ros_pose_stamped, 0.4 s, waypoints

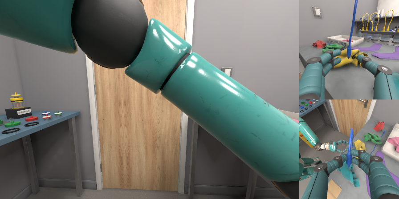R 433 -434 391, 44 54 -71, 77 -64 0, 6, tips 0 -12 144, 12 11 146, -12 12 146. L 524 -288 120, 77 -64 -6, -64 -76 -6, 39, tips 0 28 145, 12 -27 147, -12 -27 147. Base. Camera 198 22 241, 96 24 -14, 24 -97 0
right_pose: {position: {x: 0.4329, y: -0.4341, z: 0.3913}, orientation: {x: -0.838, y: -0.393, z: -0.342, w: 0.163}}
right_gripper: {position: 0.0065}
right_thumb: {thumb_x: 0.0000, thumb_y: -0.0123, thumb_z: 0.1442}
right_index: {index_x: 0.0115, index_y: 0.0109, index_z: 0.1460}
right_middle: {middle_x: -0.0115, middle_y: 0.0116, middle_z: 0.1462}
left_pose: {position: {x: 0.5239, y: -0.2876, z: 0.1196}, orientation: {x: 0.677, y: -0.271, z: 0.650, w: 0.213}}
left_gripper: {position: 0.0387}
left_thumb: {thumb_x: 0.0000, thumb_y: 0.0284, thumb_z: 0.1454}
left_index: {index_x: 0.0115, index_y: -0.0274, index_z: 0.1468}
left_middle: {middle_x: -0.0115, middle_y: -0.0273, middle_z: 0.1467}
base: {forward: 0.0000, left: 0.0000, turn_left: 0.000}

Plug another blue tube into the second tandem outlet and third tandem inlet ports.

right_pose: {position: {x: 0.4328, y: -0.4340, z: 0.3913}, orientation: {x: -0.838, y: -0.393, z: -0.342, w: 0.163}}
right_gripper: {position: 0.0000}
right_thumb: {thumb_x: 0.0000, thumb_y: 0.0130, thumb_z: 0.1303}
right_index: {index_x: 0.0115, index_y: -0.0095, index_z: 0.1365}
right_middle: {middle_x: -0.0115, middle_y: -0.0106, middle_z: 0.1357}
left_pose: {position: {x: 0.5507, y: -0.3104, z: 0.1194}, orientation: {x: 0.670, y: -0.271, z: 0.658, w: 0.211}}
left_gripper: {position: 0.0290}
left_thumb: {thumb_x: 0.0000, thumb_y: 0.0225, thumb_z: 0.1442}
left_index: {index_x: 0.0115, index_y: -0.0223, index_z: 0.1456}
left_middle: {middle_x: -0.0115, middle_y: -0.0227, middle_z: 0.1455}
base: {forward: -0.0001, left: 0.0000, turn_left: 0.000}
